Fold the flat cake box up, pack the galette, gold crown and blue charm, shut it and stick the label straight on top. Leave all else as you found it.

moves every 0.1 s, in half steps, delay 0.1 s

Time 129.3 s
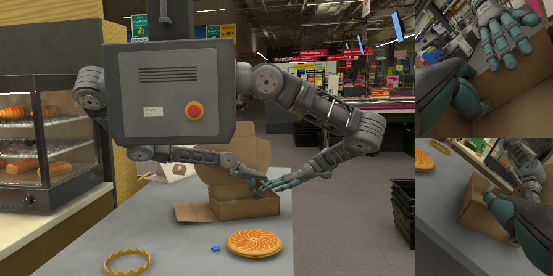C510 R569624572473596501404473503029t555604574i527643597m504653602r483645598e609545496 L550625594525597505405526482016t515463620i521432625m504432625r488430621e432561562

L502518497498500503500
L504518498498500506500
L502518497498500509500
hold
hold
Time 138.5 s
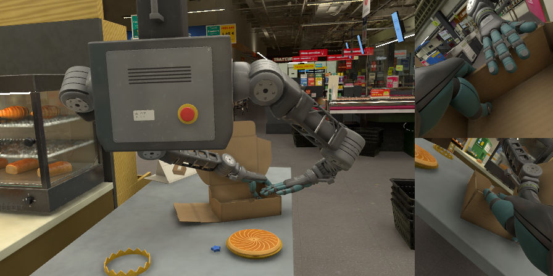C510 R571629574467594499406467499028t556606571i526643597m504654602r482647595e594557499 L552628595532594506407533483026t515468623i521424626m504430625r488430622e445556544

R502502491r499493508 L498484496496498515500t500517503i500502500
R502472494t494492515 L503458500495496524500t500517502i500502500e502446541
R502446501t497494511r501495505 L506436505494496528500t500506500i500503500e509428544
R505430506t499496506r501501498 L508424506493496530500t500495499i500504500e515426534
R505450504502500497500t503502495r501504495 L498422499494496528500t500492499e506438529
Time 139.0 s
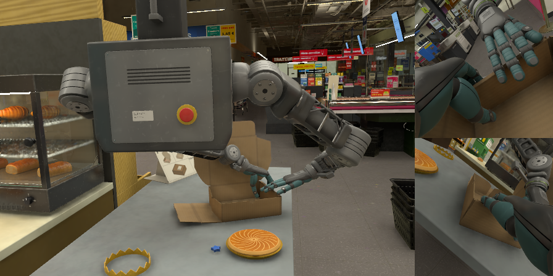C510 R571623573471596499404471500035t550599585i526643597m504654602r481640603e598554496 L552620595518598503404518480042t515485626i522427626m504430625r488430622e446546551

Rt504504491 L484428491495496524500t500493499e486458529
Rt504505491 L458448479496494515500e443478537
L441466471497494508500e418498536
L457486478
Rt500501498 L484496491
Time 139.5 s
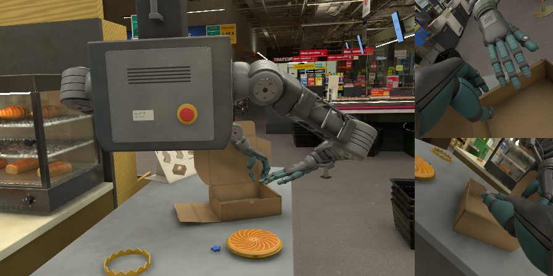C510 R572616574472596500404472500031t555603576i526643597m504654602r482644598e600550494 L544604591500600500403500476032t515477624i521430626m504430625r488430622e436537560

L502500497500500500500
hold
L500502500
hold
R500500500
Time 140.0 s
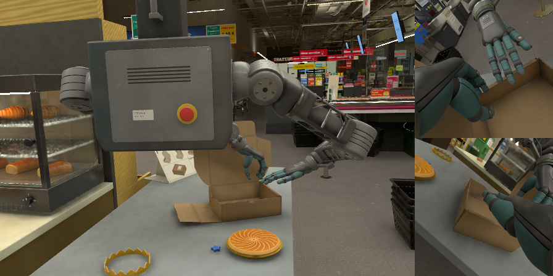C510 R572617573472596500404472500030t555604574i526643597m504654602r482644598e600550494 L542603590499600500403499475032t515477624i521430626m504430625r488430622e434537561

hold
L500504500
hold
hold
hold
Le499514494
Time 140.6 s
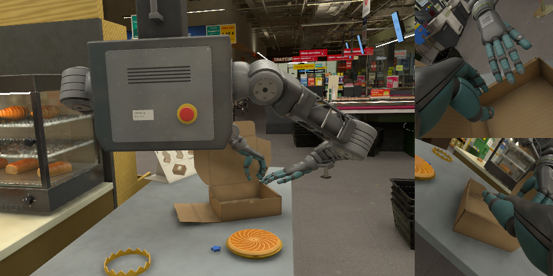C510 R572616573472596500404472500030t555604574i526643597m504654602r482644598e600550494 L542604590499600500403499475032t515477624i521430626m504430625r488430622e434537561

L501500498e499536484
Le501550476
Le504552471
L499502502e507550468
L499504502e512548464
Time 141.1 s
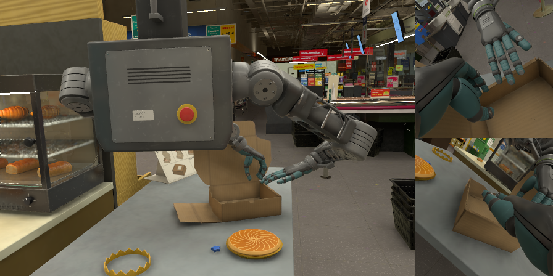C510 R572616573472596500404472500030t555604574i526643597m504654602r482644598e601550494 L543603590500600500403500475032t515477624i521430626m504430625r488430622e434546556

Le516546462
Le518542459
Le521538458
L501502498500500500500e525534456
Le527530457
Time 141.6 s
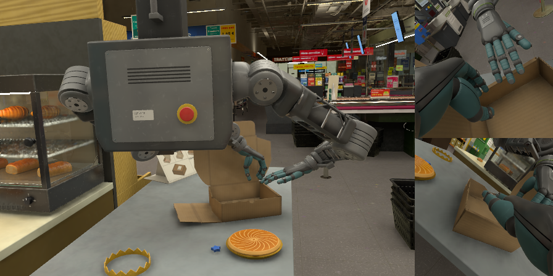C510 R572616573472596500404472500030t555604574i526643597m504654602r482644598e600550494 L543604590500600500403500475032t515477624i521430626m504430625r488430622e438558546

L498502499
hold
hold
hold
hold
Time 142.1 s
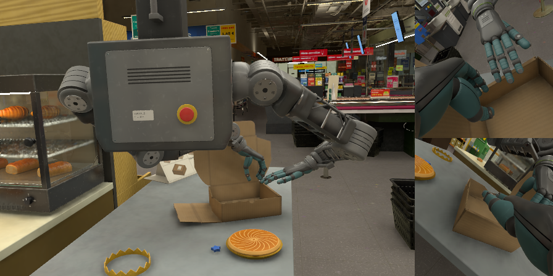C510 R572616574472596500404472500030t555604574i526643597m504654602r482644598e601550494 L542604590500600500403500475032t515477624i521430626m504430625r488430622e441562540

L459500482499496502500e449520505
L416500465499492504500e395530514
L393504456498492506500e373524520
L399502452496492505500e382520507
L401502452496492505500e395524487
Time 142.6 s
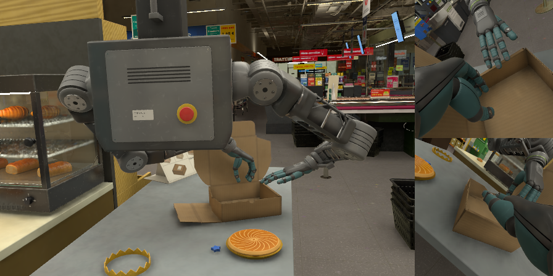C510 R571617573472596500404472500030t555604574i526643597m504654602r482644598e600550494 L528604584498600500404498471032t515477624i521430626m504430625r488430622e424566543

L401502452496492505500e402524474
L397504454496492505500e410526460
L396502455496492505500e413524453
L399502455496492505500e412514454
L399502455498492506500e409502458
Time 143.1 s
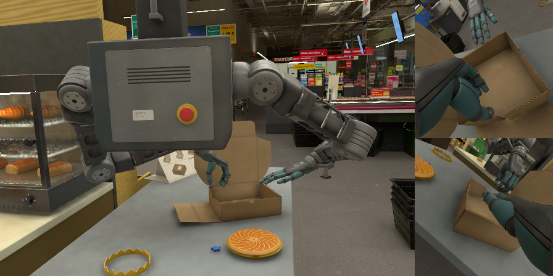C510 R571616573472596500404472500030t555604574i526643597m504654602r482644598e600550494 L501604572494600497407494464032t515477624i521430626m504430625r488430622e398573536

L399502455498492506500
L399502455496492505500
L401502456496492505500
L401502456498492506500
L401502456498492506500
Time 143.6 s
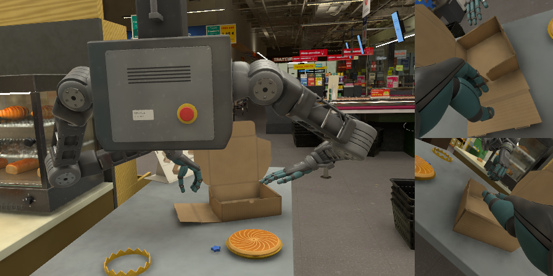C510 R572617573472596500404472500030t555604574i526643597m504654602r482644598e600550494 L474605561491599495410489457032t515477624i521430626m504430625r488430622e373571523

L399502455496492505500
L399502455496492505500
L407502458499492504500
L443502473
L482500491499498502500
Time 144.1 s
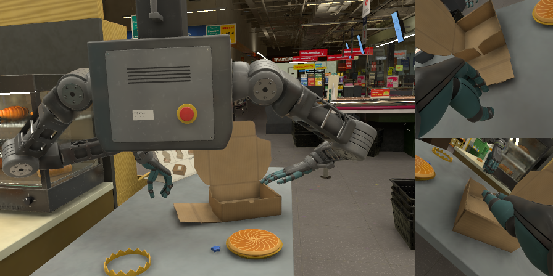C510 R571617573472596500404472500030t555604574i526643597m504654602r482644598e600550494 L445605548487599493415485450032t515477624i521430626m504430625r488430622e345553507

L502500501
hold
hold
hold
hold
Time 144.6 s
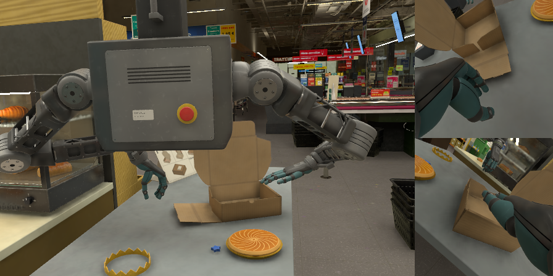C510 R571617573472596500404472500030t555604574i526643597m504654602r482644598e600550494 L444605548486599492415484450032t515477624i521430626m504430625r488430622e345553507

L499500502
hold
hold
hold
Li500499500
Lt515494500i500490501m500495501r500499500
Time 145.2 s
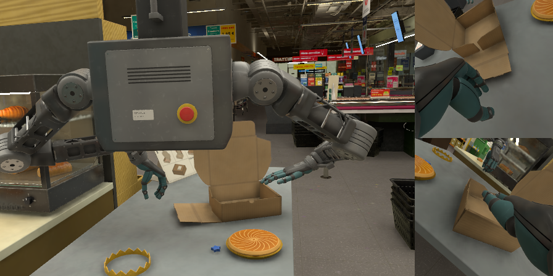C510 R572617573472596500404472500030t555604574i526643597m504654602r482644598e600550494 L444605548486599492415484450032t515477624i521430626m504430625r488430622e345553507

Lt540474492i502466497m500473504r499488502
Lt551454477i504442484m500442496r497460499
Lt537440461i504443476m501429480r496442488
Lt503439454i503462478m501448477r496446480
Lt490460469i502482485m501472479r498468482
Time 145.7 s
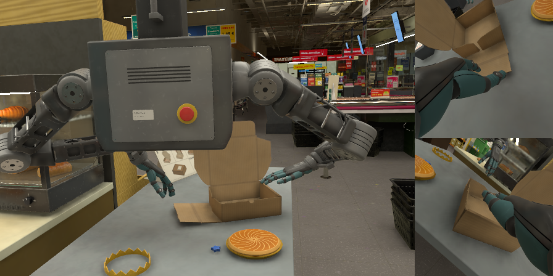C510 R572617573472596500404472500030t555604574i526643597m504654602r482644598e600550494 L444605548486599492415484450044t571426597i525370609m504365618r484383618e345553507

Lt489481485i501492492r499487490
Lt492494496i501495495m500494494r500491491
Lt496498500r500493493
Rt511493504i499496506m500497503
Rt523468521i497485516m500487512r501495505 Li500499498
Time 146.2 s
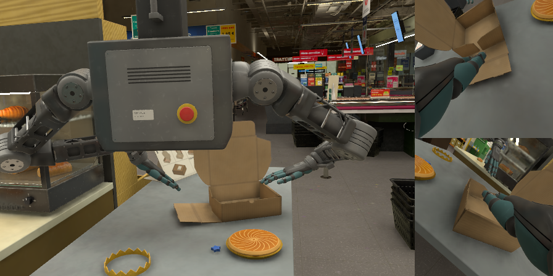C510 R572617573472596500404472500030t557603575i526643597m504653602r482644598e600550494 L444605548486599492415484450030t556396574i527356597m504346602r483356598e345553507

Rt515437539i496474522m500472519r503485514
Rt481414546i496467522m500465519r505470521
Rt442412532i497477513m500468512r504470518 Li500499498
Rt445440513i499486506m500479505r503479510
Rt468469500r501489504
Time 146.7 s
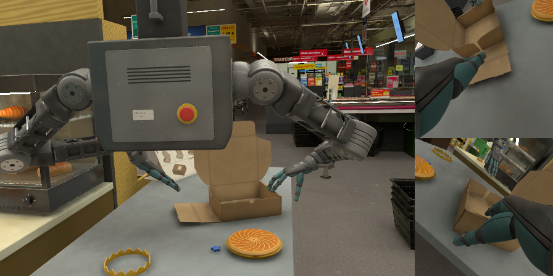C510 R572617573472596500404472500095t529499626i521607624m504611625r487611620e600550494 L444605548486599492415484450029t556396575i527358600m504346602r483355598e345553507

Rt488488497
Rt494496498m500497500
Rt495498499m500499500
hold
R478494503499496494500t499516501i500483501m500488500r500488500 L490520497501500498500
